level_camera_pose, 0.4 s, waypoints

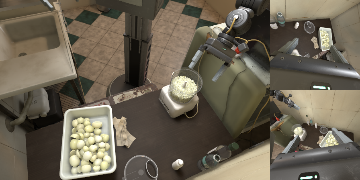R -271 394 659, 67 39 -63, -65 -11 -75, 110. L 287 526 423, -45 72 -53, -89 -41 19, 110. Camera 1056, 2 84 54, 100 -3 0
R432598415567539437435489425110 L572631356455572447411459519110

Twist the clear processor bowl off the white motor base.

L563667360462582458410456496110
